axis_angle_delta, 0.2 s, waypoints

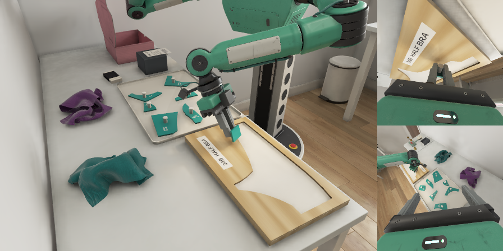R 501 -207 382, 60 49 -64, 59 -81 -7, 110. L 684 271 54, -6 47 -88, -99 -11 1, 15. Base. Camera 1219 616 501, -60 -57 -56, -67 74 -3

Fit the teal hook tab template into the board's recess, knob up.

right position: 0.0 0.1 0.0
left position: 0.6 0.1 0.7; rotation: -0.91 -0.18 0.38 24.4; gripper: 1.3
base: 0.0 0.0 0.0
